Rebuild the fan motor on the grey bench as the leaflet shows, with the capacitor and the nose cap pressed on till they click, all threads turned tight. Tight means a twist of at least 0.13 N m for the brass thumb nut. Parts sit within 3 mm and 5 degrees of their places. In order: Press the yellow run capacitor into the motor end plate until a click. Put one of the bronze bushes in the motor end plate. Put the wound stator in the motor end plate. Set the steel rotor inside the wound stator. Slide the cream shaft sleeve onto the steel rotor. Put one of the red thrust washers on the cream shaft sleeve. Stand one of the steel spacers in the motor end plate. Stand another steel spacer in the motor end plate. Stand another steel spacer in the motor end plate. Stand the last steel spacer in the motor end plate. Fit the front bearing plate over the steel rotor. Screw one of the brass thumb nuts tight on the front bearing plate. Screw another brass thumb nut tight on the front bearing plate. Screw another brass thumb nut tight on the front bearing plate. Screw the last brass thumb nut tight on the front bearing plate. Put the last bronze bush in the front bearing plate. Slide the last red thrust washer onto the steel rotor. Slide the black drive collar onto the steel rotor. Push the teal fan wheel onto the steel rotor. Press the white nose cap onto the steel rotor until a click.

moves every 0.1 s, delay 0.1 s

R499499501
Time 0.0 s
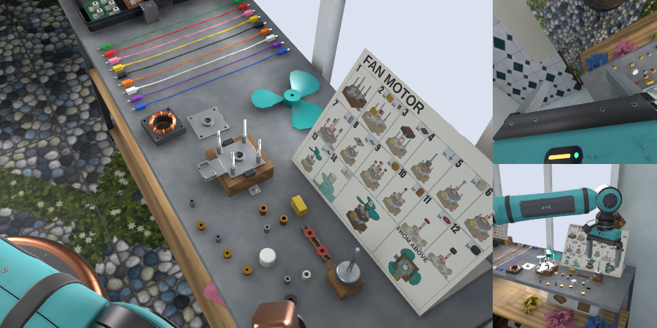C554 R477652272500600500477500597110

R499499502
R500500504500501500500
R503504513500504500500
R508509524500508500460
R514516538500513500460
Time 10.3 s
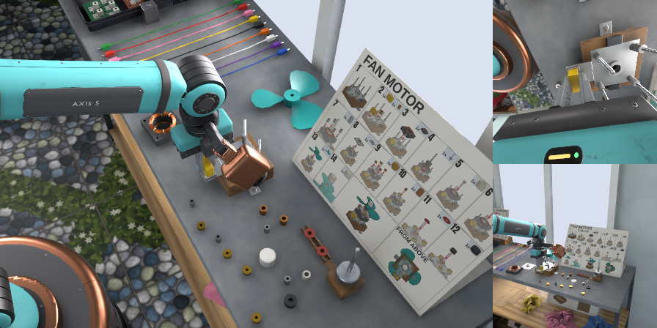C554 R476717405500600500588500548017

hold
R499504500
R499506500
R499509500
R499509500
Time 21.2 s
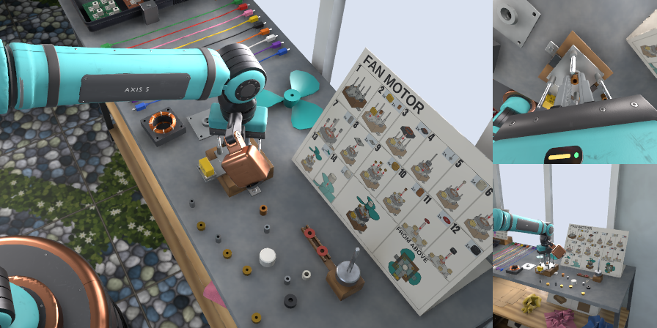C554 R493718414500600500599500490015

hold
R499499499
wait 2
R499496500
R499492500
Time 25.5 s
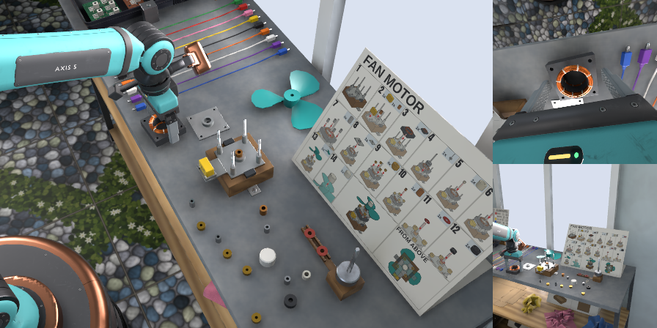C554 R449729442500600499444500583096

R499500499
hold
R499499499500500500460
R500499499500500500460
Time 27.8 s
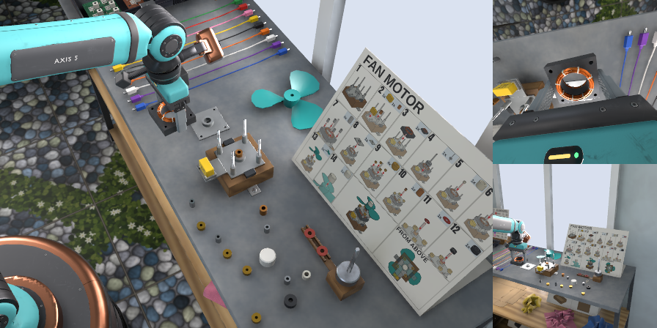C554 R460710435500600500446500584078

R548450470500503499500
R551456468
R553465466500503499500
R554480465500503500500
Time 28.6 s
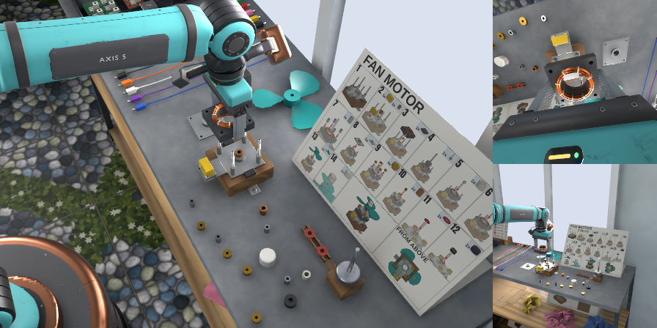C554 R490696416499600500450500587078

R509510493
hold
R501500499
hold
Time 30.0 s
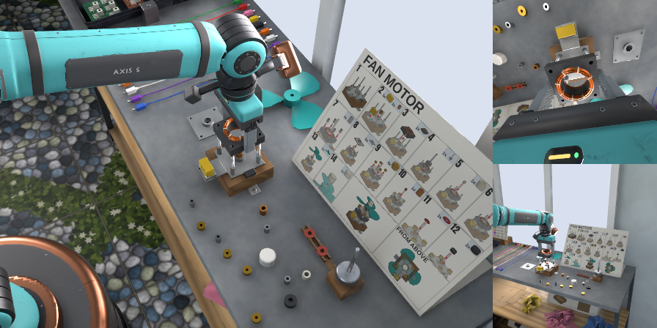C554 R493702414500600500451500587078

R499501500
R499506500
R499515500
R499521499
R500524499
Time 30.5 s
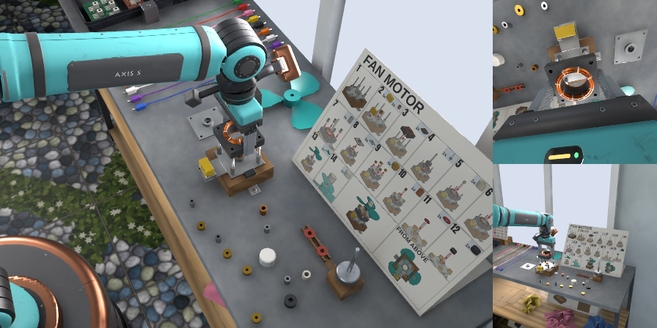C554 R493706414500600500451500587078

R500522499
R499516499
R499509499
R499503499
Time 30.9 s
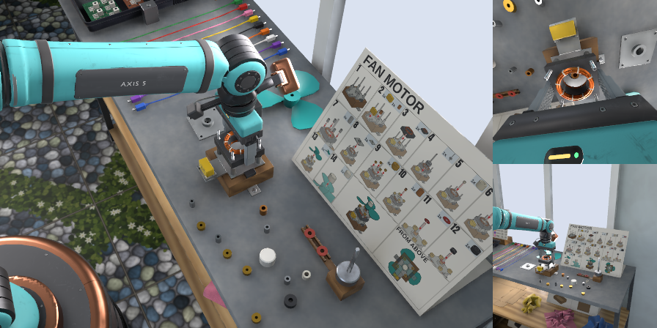C554 R493713414500600500451500587078

hold
hold
hold
R499499500500500500510
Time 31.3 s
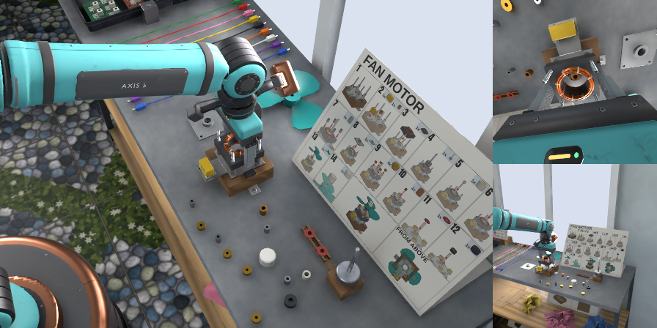C554 R493715414500600500451500587078

hold
hold
hold
hold
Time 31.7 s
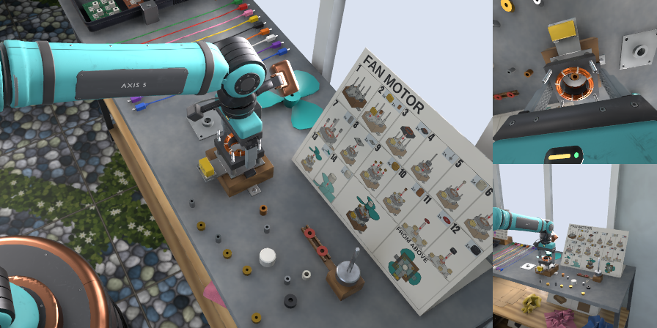C554 R493714414500600500451500587088

hold
R499497499
R500493499
R500481498500501500500
R502468496500502500500
R506454490500505500500
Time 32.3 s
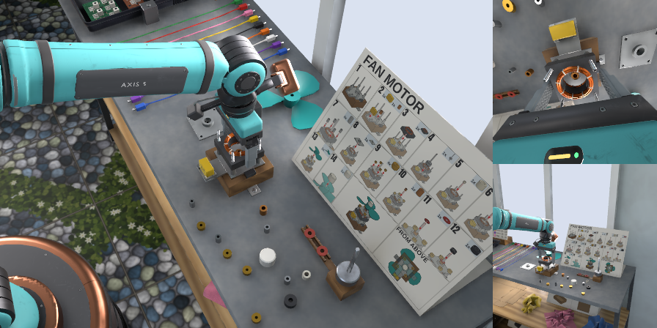C554 R494713414500600500451500587088

R512448482500508500460
R520453471500513500460
R528463460500518500460
R536477451500523500463
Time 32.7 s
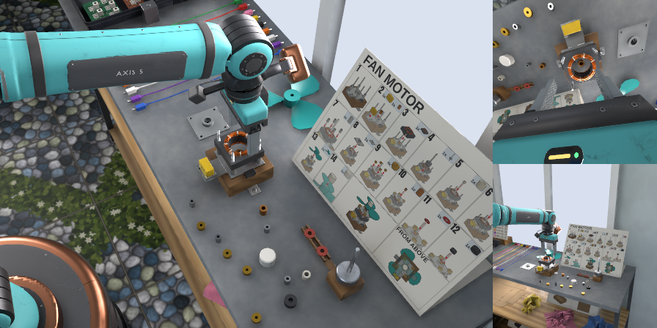C554 R497698409500600500458500591063

R541487444500527500500
R544494441500528500500
R545497439499529500500
R544498439499529500500
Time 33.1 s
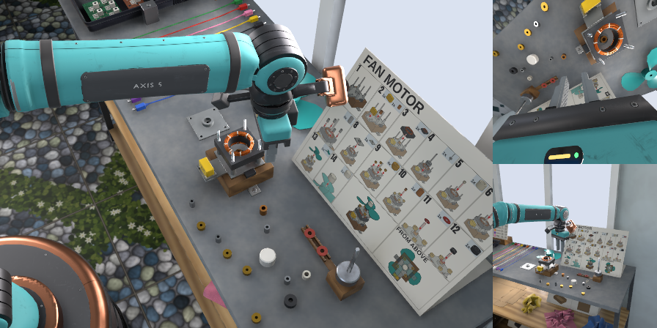C554 R509692393500600501484499599026

R545498439499529500500
R545498439499529499500
R545498439499529499500
R544498439499529499500
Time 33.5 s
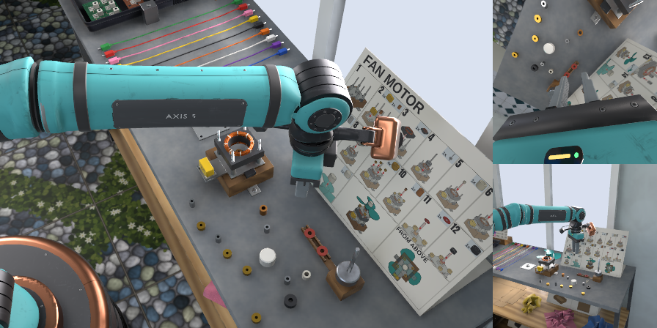C554 R526692371500600501521500598026

R543498441499528500500
R538499447499525500500
R532499457499521500500
R521499471499514499500
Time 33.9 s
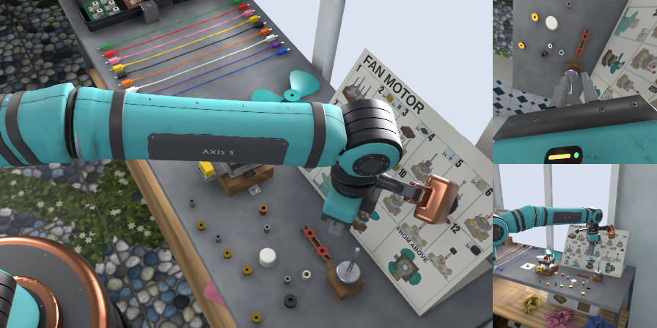C554 R540691352499600500550500587026

R512498483499508499500
hold
hold
R500499500500500500500
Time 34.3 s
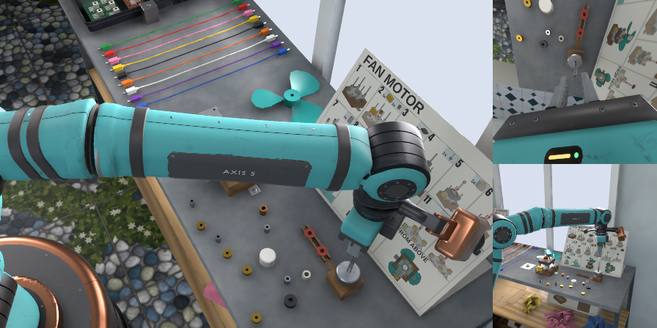C554 R544691346500600500558500581026

hold
hold
hold
hold
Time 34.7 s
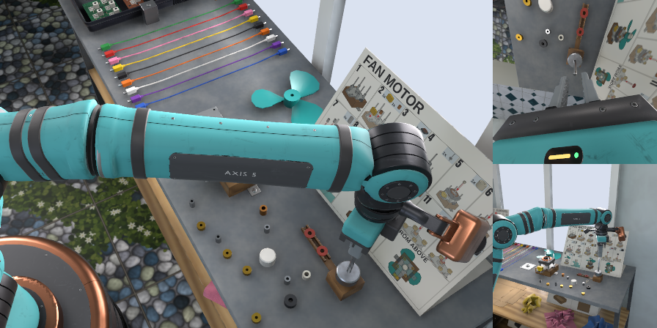C554 R544691346500600500558500581026

hold
R498499502
hold
hold
R499498501
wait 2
R499501501
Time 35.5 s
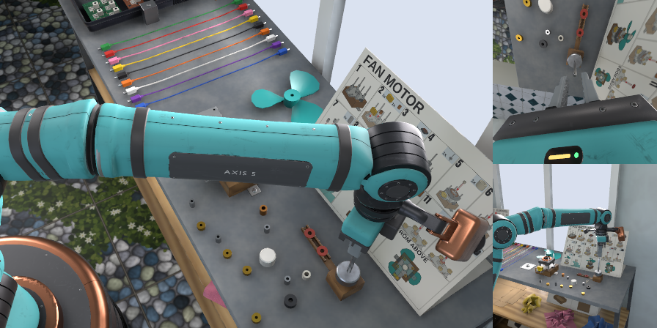C554 R544691347500600500558500581026

R499504501
R498515501
R498525501
R498537501
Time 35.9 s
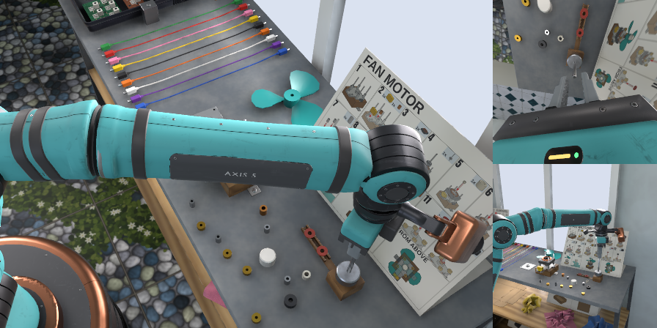C554 R544694347500600500558500581026

R498544501
R499544501
R499540501
R499528501
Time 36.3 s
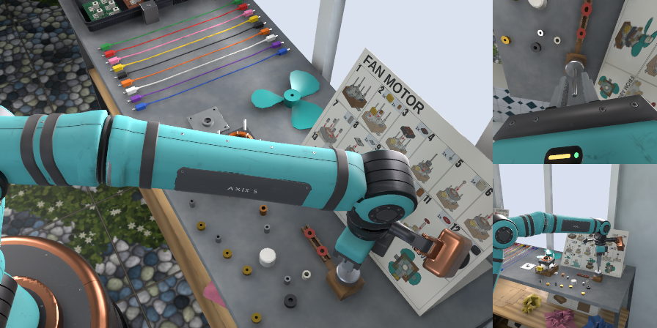C554 R544708347500600500558500581026

R498517500
hold
hold
hold
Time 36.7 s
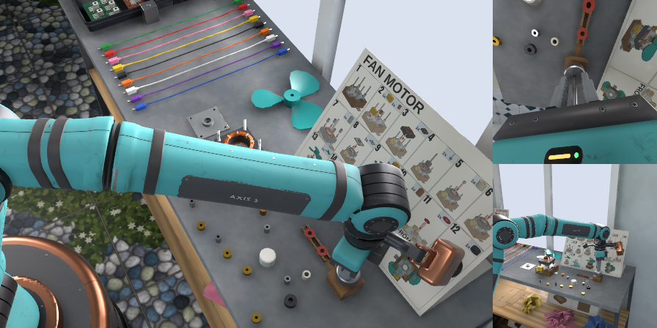C554 R544714347500600500558500581026

R499499501500500500474
hold
hold
hold
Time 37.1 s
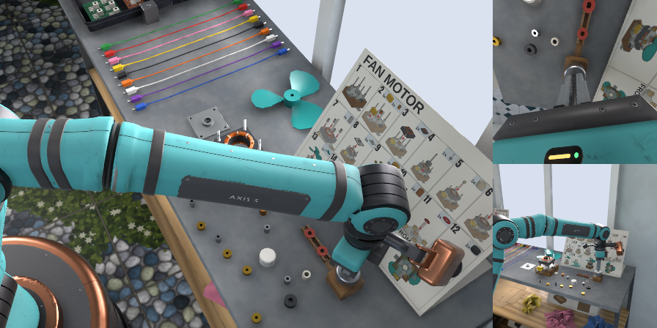C554 R544714347500600500558500581008

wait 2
R499498501
R499495501
R499489501
R499480501
R498467500
R498455501
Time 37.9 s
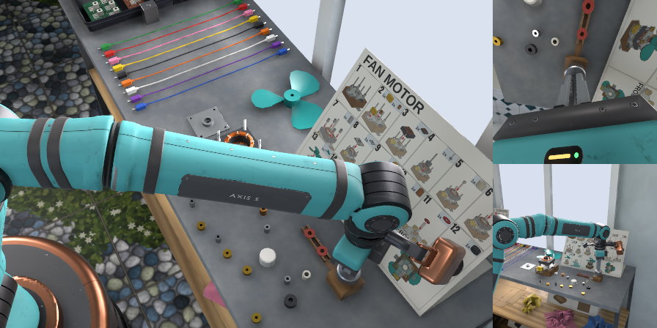C554 R544712347500600500558500581008

R496446505
R492443511
R483449522
R474458534
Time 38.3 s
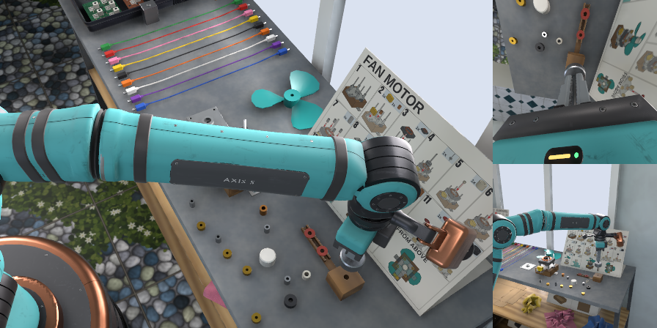C554 R543695349500600500558500581008

R464470546
R459477554
R455482558
R455484559
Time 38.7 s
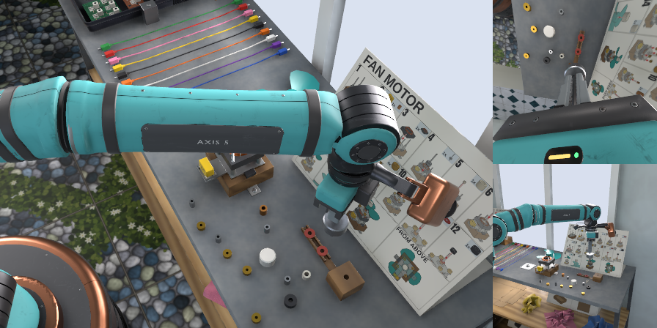C554 R534686361500600500558500581008

R454484560
R454484560
R454484560
R454484559
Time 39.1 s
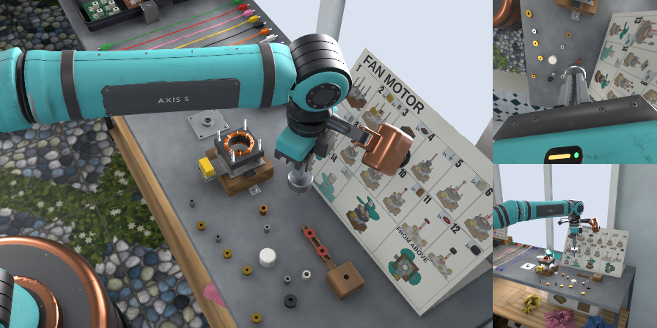C554 R519682380500600500558500581008

R454485559
R455485558
R458491555
R462499549
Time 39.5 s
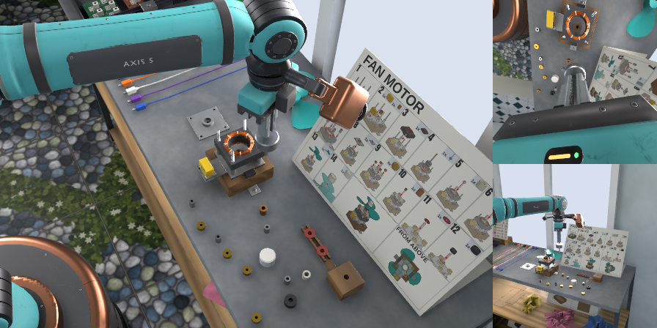C554 R505677399500600500558500581008

R471516538
R479531526
R489544514
R495548506
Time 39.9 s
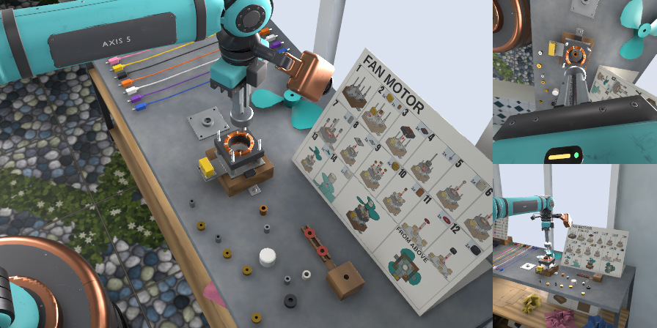C554 R494680413500600500558500581008

R498541501
R499531499
R499518499
R499509499
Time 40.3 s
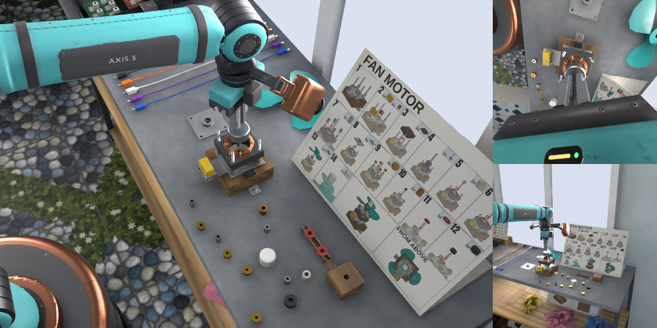C554 R493695415500600500558500581008

hold
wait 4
R499498499
R499498498
hold
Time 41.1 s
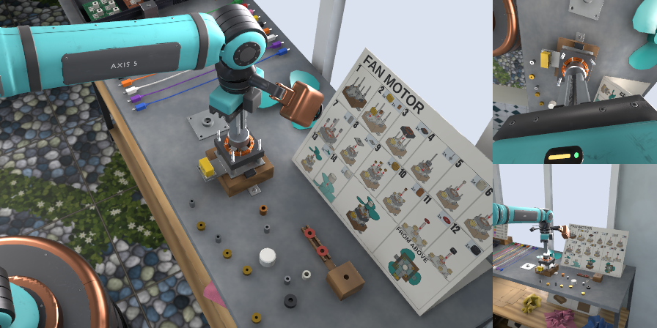C554 R493698415500600500558500581008

hold
hold
R500500499
R500502499
R500503499
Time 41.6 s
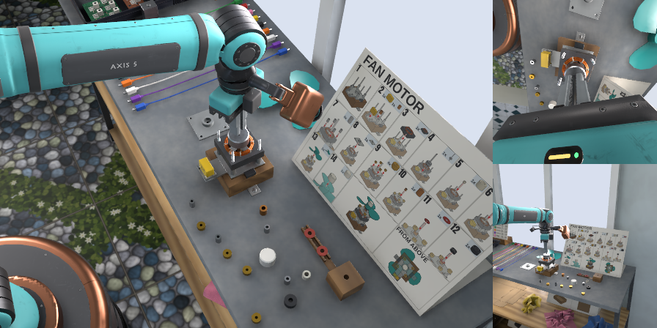C554 R493698414500600500558500581008

R499503500
R499501500
R499500500
hold
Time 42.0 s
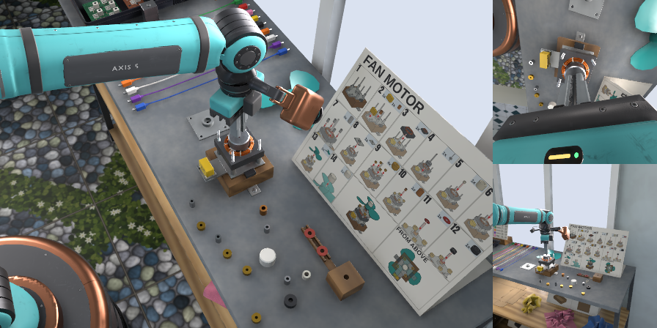C554 R493700414500600500558500581008

hold
hold
R499502499
R499506499
R499513499
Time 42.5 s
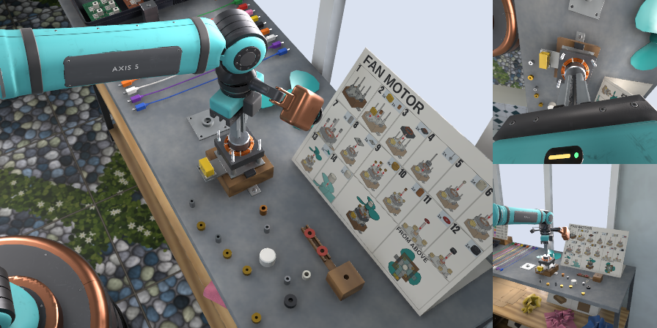C554 R493701414500600500558500581008

R500516499
R499514499
R499509499
R499503500
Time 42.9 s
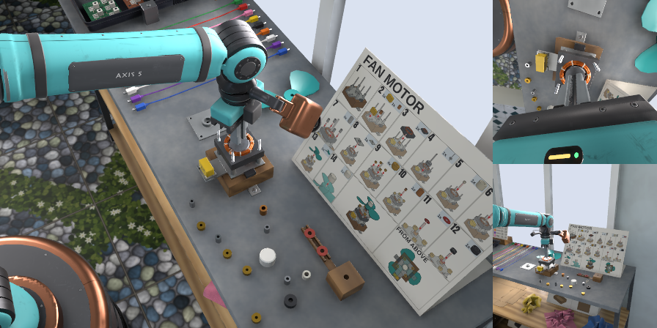C554 R493706414500600500558500581008

hold
hold
hold
R499499499500500500510
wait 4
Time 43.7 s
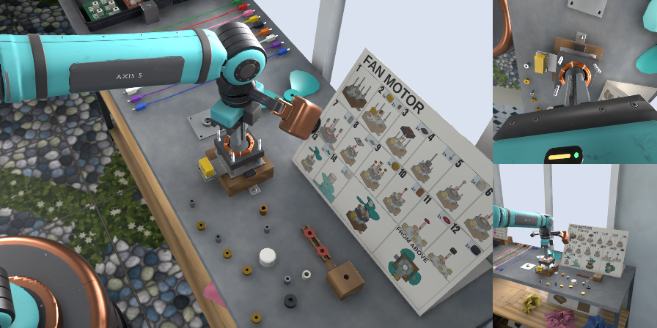C554 R493707414500600500558500581008

hold
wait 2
R499497500
R500493499
R500481499
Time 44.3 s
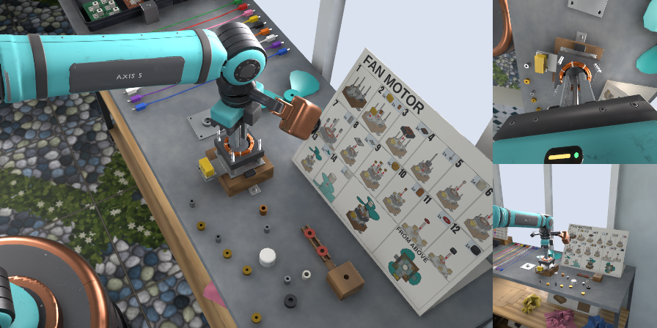C554 R493707414500600500558500581018

R500468499
R500450499
R499439498
R501434496
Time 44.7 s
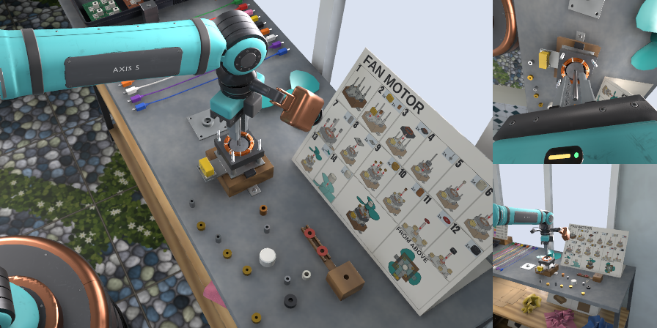C554 R493699414500600500558500581018

R502438492
R507457484
R512479475500500500512
R518506464
